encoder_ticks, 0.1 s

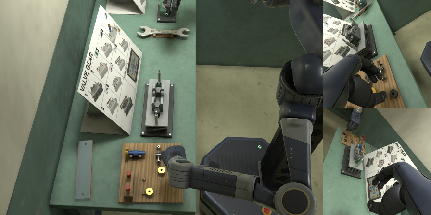R joints 77 55 -54 86 101 -98 -64, 431 -330 224, 12 27 -96, 37 88 29, 32, tips 15 24 124, 24 70 125, 6 70 125, -10 40 66, -21 39 59. L joints 79 78 -108 93 116 -60 -79, 392 283 79, 0 -1 -100, -17 99 -1, 25, tips 15 -27 125, 23 -66 125, 6 -67 125, -10 -40 66, -21 -40 59. Torso joints 666. Base. Camera 417 814 1217, 3 -56 -83, -100 -5 0
2927,2674,1433,3028,3201,936,1324,32,15,24,124,24,70,125,6,70,125,-10,40,66,-21,39,59,2950,2936,816,3101,3363,1367,1147,25,15,-27,125,23,-66,125,6,-67,125,-10,-40,66,-21,-40,59,666,0,0,2048

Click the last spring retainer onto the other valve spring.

2925,2674,1433,3026,3200,936,1324,32,15,23,125,24,70,125,6,70,125,-10,40,66,-21,39,59,2983,2933,804,3113,3345,1397,1179,24,15,-26,124,23,-66,125,6,-66,125,-10,-40,66,-21,-40,59,666,0,0,2048
